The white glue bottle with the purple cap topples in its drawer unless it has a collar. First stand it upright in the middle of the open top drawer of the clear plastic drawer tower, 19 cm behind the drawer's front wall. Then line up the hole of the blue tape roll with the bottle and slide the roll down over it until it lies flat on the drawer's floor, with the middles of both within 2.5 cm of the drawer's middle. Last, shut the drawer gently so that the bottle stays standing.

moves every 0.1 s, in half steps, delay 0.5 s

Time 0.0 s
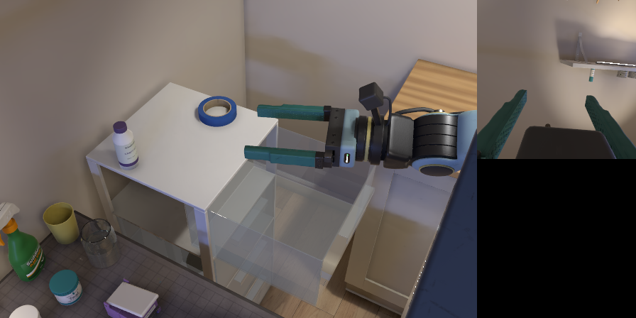C545 R502618385403507523477502403080e639582334

hold
R500498502
R496498504494500502500
R493496511486502503500
R485494519478504506500
R480492528470504506500
R473494536463504509500
R467494545455506511500
R462496553449508512500
R456498559441510514500
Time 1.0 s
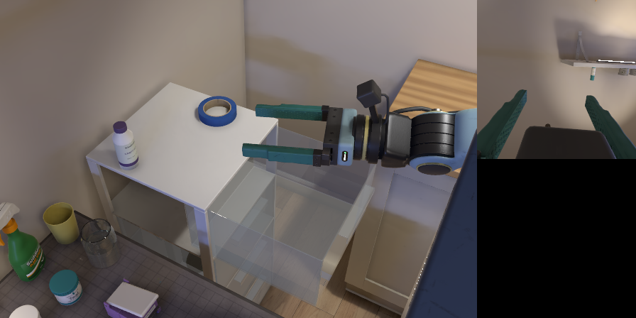C545 R501618386403507524476497403080e639582335

R453504568435512517500
R449512574431514517500
R446520578427514517500
R442528582423516520500
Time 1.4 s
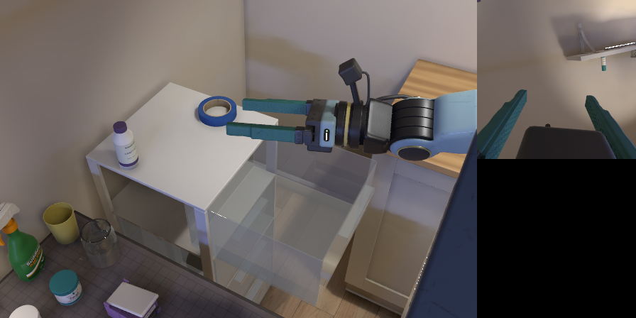C545 R496617392403507525474474407080e633580343

R440538589421518520500
R438546589421518520500e425524568
R438556589421520522500e420530562
R438568585419522522500e418536560
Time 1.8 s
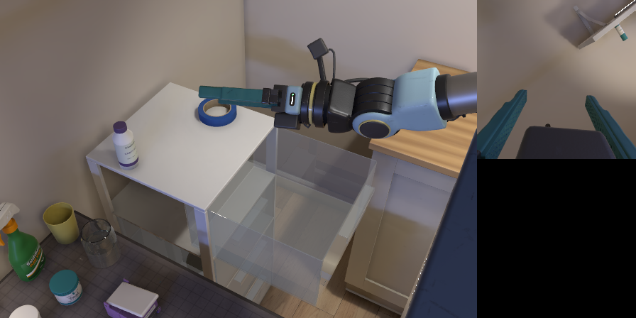C545 R485618408405509530473428436080e622580356

R442576584421524522500e420542558
R446580578425526522500e422546554
R447586572427526521500e423552548
R451590566431526521500e425556542
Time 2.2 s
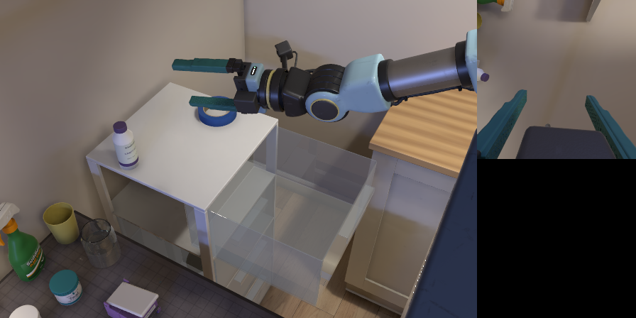C545 R471626427407514535481402490080e607583371

R454592560435526521500e429558537
R460592553439524521500e432558533
R465588547445524518500e440558526
R469584538451522516500e445556520
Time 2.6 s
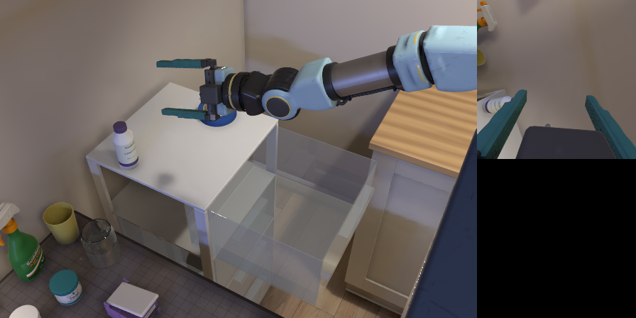C545 R458642444411521540500412548080e589592384

R472578532455520515500e451554518
R476570526461520515500e457548513
R481562519467518512500e463544511
R485552515473514510500e471538508
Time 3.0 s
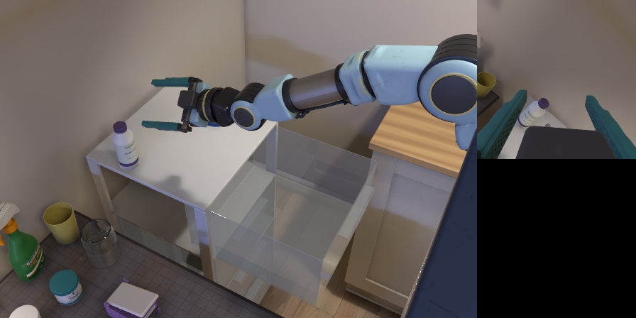C545 R448662458415529544524447581080e574605393

R489540511479510508500e478530506
R493530509484508505500
R496518504490506505500
R500508502
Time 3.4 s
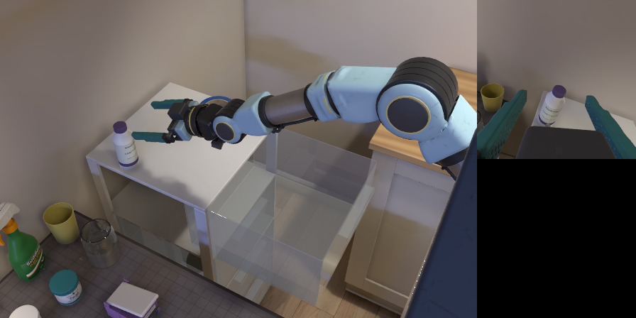C545 R441680465418534546542480589080e563617397

hold
R502498500
hold
hold
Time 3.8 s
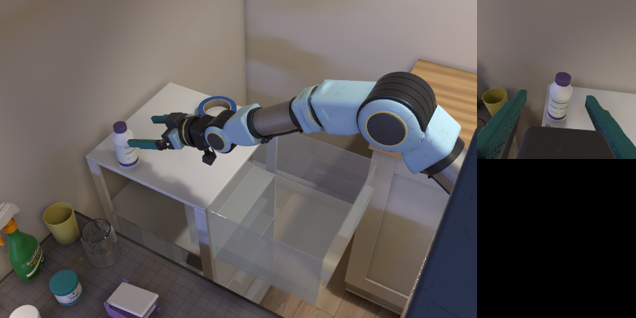C545 R438689468420537547550498587080e558624398

hold
hold
R502496500
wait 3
R489500511500500498476
R476506524
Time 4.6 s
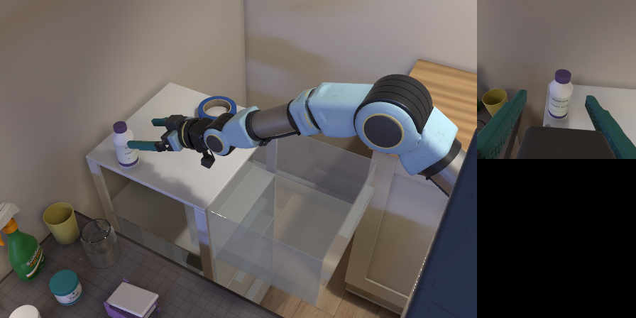C545 R438691468420537547551500586080e557624399

R460512535498502498500
R453512542498502498500
R455512537498502498500
R464512535
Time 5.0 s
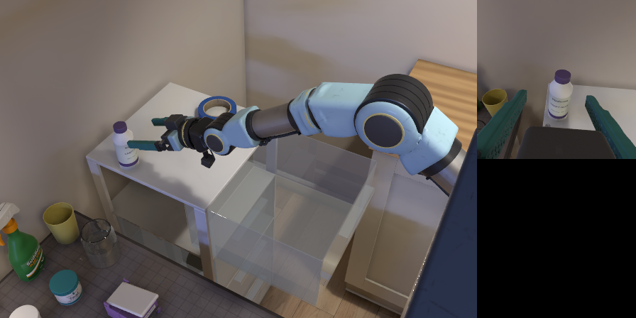C545 R437690468420538547551500586079e557624399

R470510524500500500500
R475512520
R477510516500500500500
R479510514
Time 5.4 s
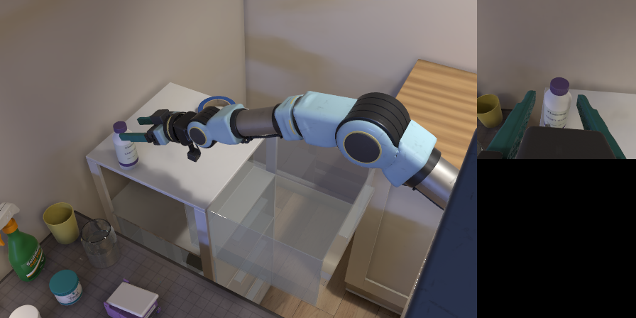C545 R428693476422540548552500585056e552635402

R489504509
hold
hold
R502498500500500500460
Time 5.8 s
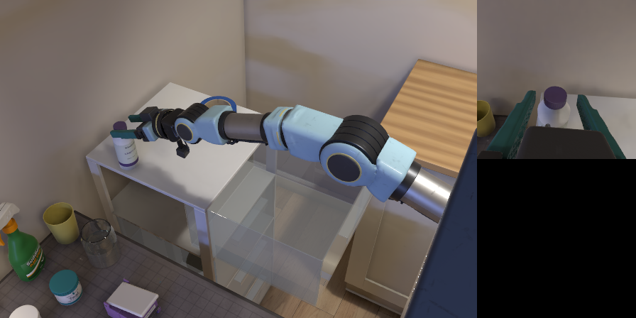C545 R422696481422541548552500585056e546649405

R502498500500500500460
R502498500500500500460
R502496500500500500460
R500496500500500500463
hold
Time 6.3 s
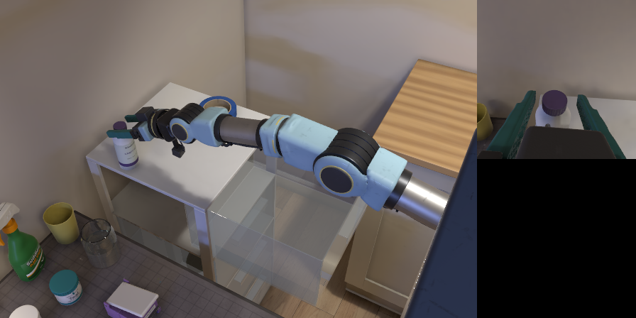C545 R419697483422541548552500585056e544658406

hold
hold
R512484493
R523472488
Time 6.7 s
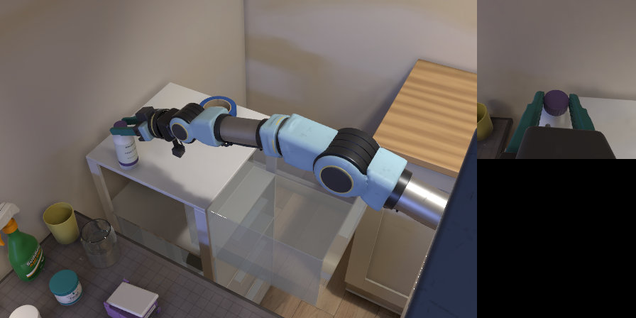C545 R419697483422541547552500585032e545658406

R543468479
R562478469
R581484460
R587492455
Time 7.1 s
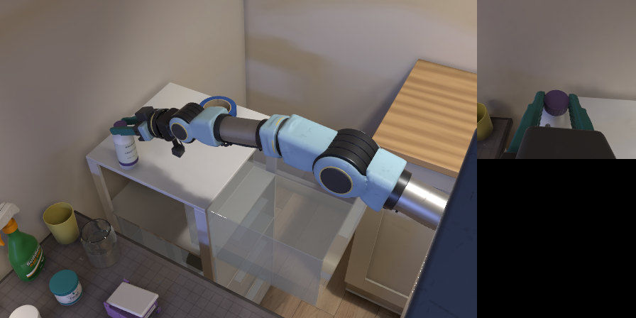C545 R419697483422541548552500585031e544658406

R579498460
R568500469
R548508476
R527516486
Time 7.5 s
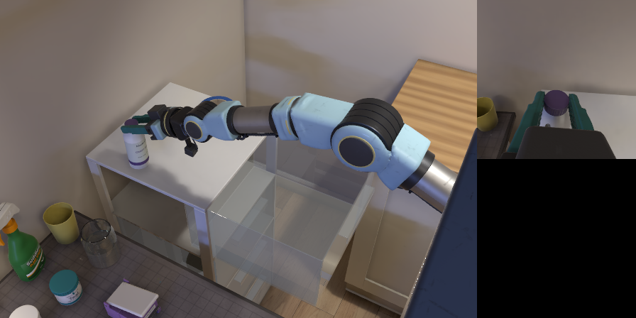C545 R430692478422540548552500585031e550640404

R514522495
R506520498
R502510500
R502504500502500500519
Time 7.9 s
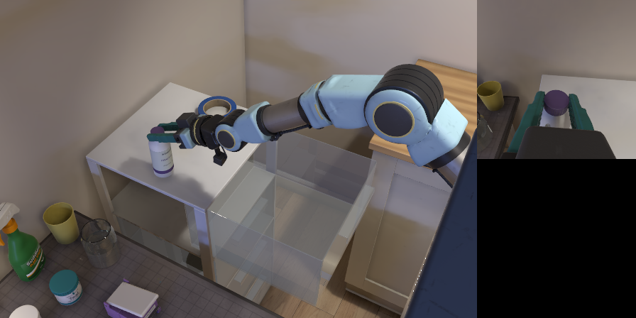C545 R446693470422541548552500585031e561621401

hold
hold
hold
hold
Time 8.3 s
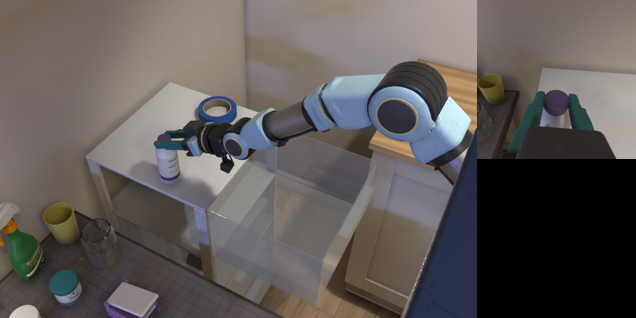C545 R448697469422541548552500585031e562620401

hold
R500500500496500496500
R500500500493500490500
R502500500489500483500
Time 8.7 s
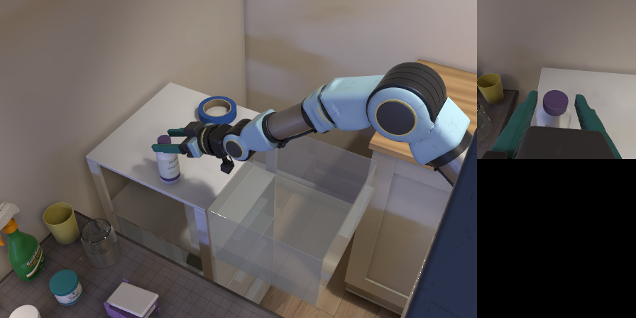C545 R449697469422541548552500585050e562621401

R502500498486500477500
R502500498484500475500
R502502496482500473500
R502502498482500471500
R504500500482500469500
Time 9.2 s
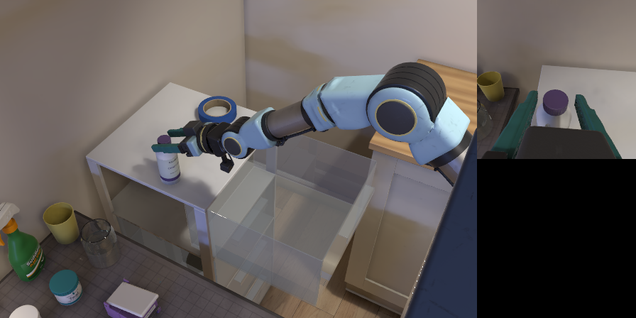C545 R448698469424544547552500585050e562621401

R504500498482500469500
R504500498482502471500
R504500498484502475500
R506498498486500477500
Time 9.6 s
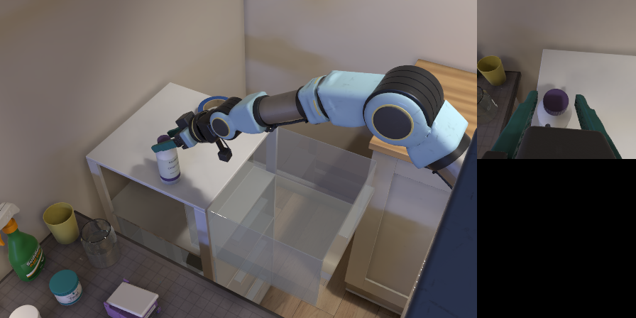C545 R449698469433563541553501585050e560621399

R506498500489500483500
R504500500493500488500
R504500500496500494500
hold
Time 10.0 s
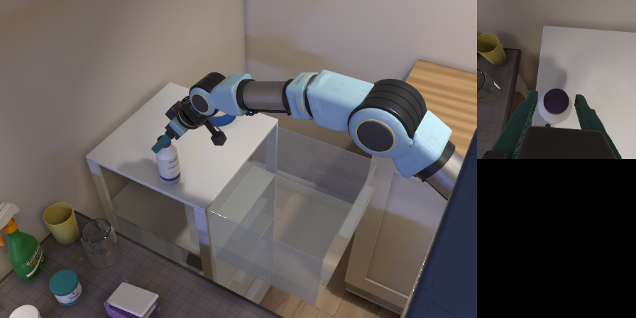C545 R449699468450580531553500585050e555629400

R502496500500500500500
R500496500500500500460
R500498500500500500460
R502500500500500500460
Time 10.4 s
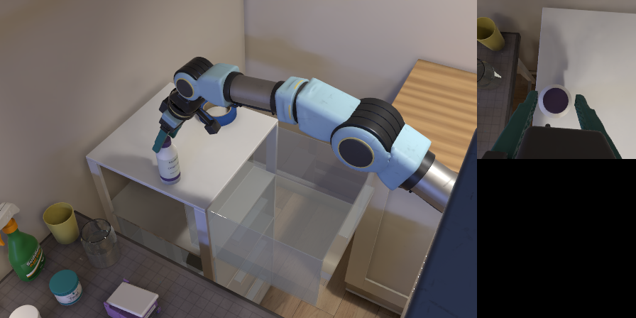C545 R449699468461589525554500584050e550640403

R502498498500500500460
hold
hold
hold
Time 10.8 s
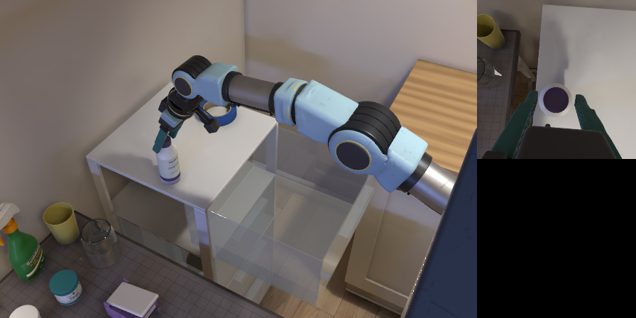C545 R450699468462589524553500584050e549642404

hold
R506480500
R514462499
R528446500
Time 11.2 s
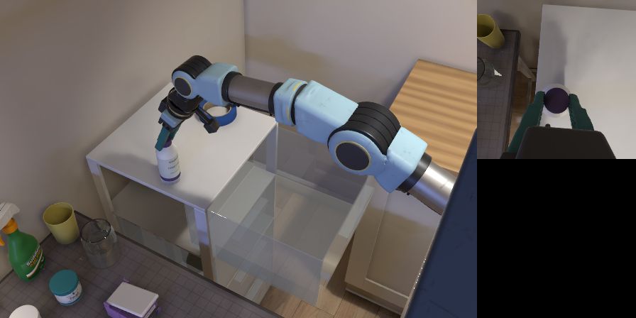C545 R450699468462589524554500584031e549642404

R542442499502502500500
R566456499502506500500
R586476498500508500500
R602490498500510500500
R606496498500510498500
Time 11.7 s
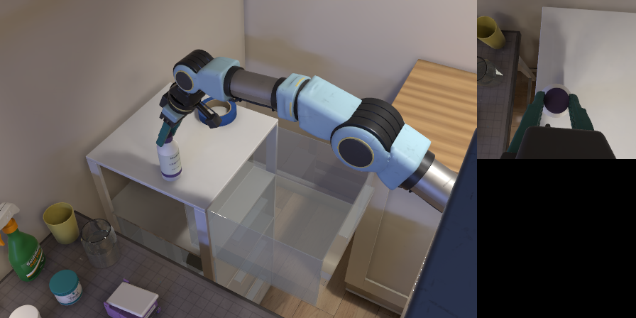C545 R451694468462589524554500584031e550640404

R606498500500510498500
R606498500498510498500
R608498500498510500500
R606500498500510500500
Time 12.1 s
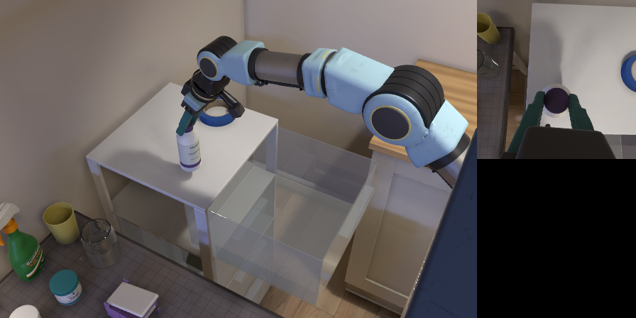C545 R467687468463589526557500582031e561621400

R602512500500510498500
R598526501500510498500
R582552502500510498500
R562572499500508500500
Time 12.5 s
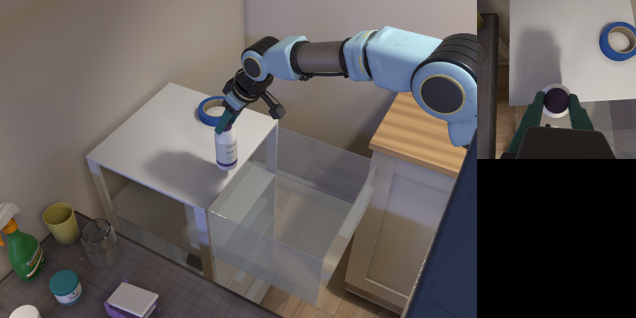C545 R490687468465589529564500577031e575605395

R542590499500506500500
R528596500
R518602499498502498500
R512600499498502500500
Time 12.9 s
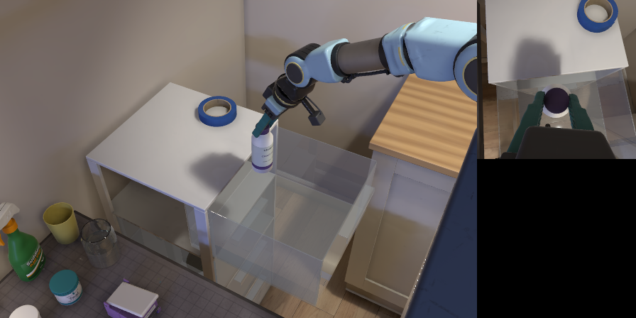C545 R511692468467589532569500572031e587596391

R508600497500502500500
R506600498
R502592498
R502580500
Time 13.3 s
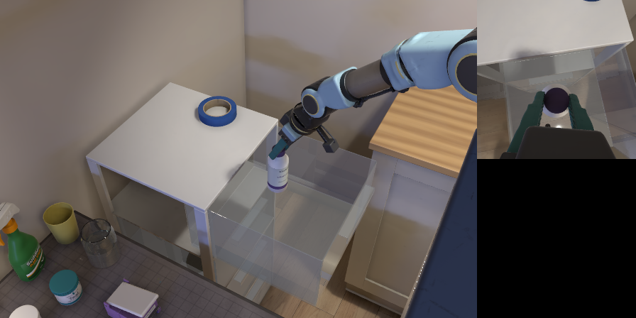C545 R519712469469589533572500570031e587598395

R500560500
R502540500
R502516500
hold
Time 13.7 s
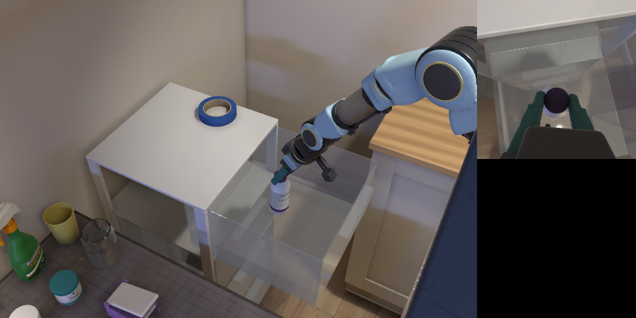C545 R521735468469589533572500569031e580607404

R500496498
hold
hold
hold
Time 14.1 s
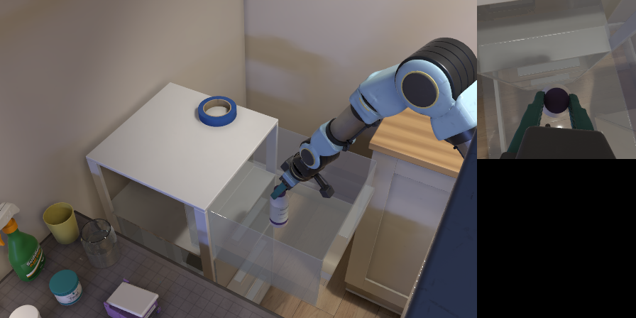C545 R521747469469589533572500569031e575616411

R502508500
R502520500
R500526498
R500522498
R500512498
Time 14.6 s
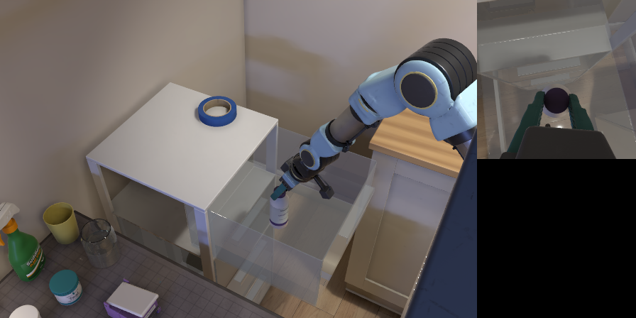C545 R520747468469589533572500569031e575616411

R502502500500500502519
hold
hold
hold
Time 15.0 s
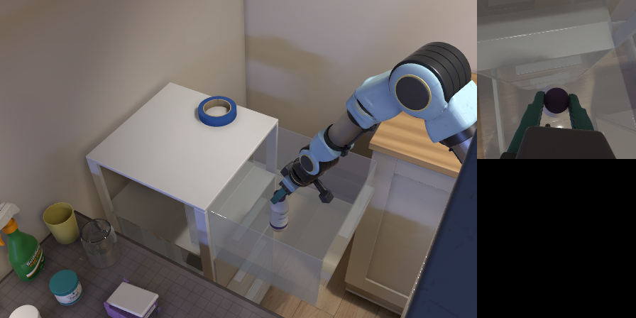C545 R520752468469589533572500569031e574619412

hold
hold
R502482498
R502462498
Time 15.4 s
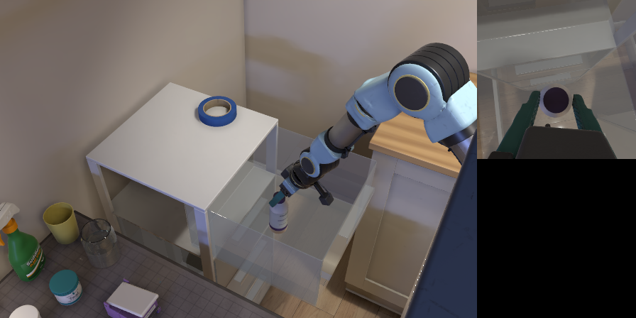C545 R520753468468589533572500569048e574620414

R502442500
R500432502500500500516
R492418507502498502500
R487410513504498504500
R482404521506498506500
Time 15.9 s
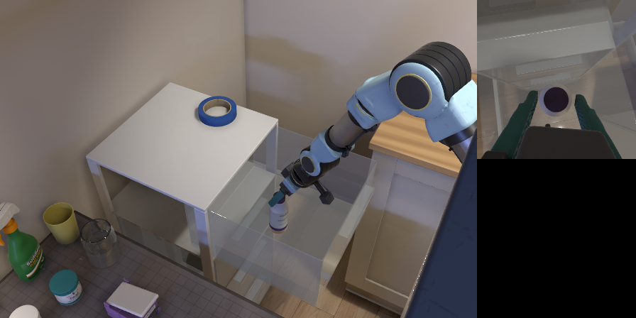C545 R521750468468589533572500569050e574619413

R474406528509496507500
R463414541509496509500
R454430556507496508500
R445456570507496508500
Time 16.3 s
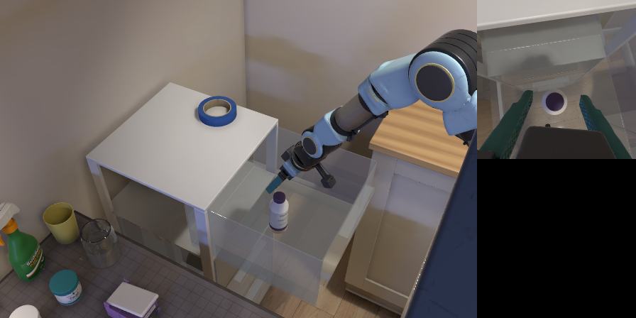C545 R520735469467588533572500570066e579611408

R437478577507496508500
R434490579507498508500
R434494581507498508500
R436498579507496508500
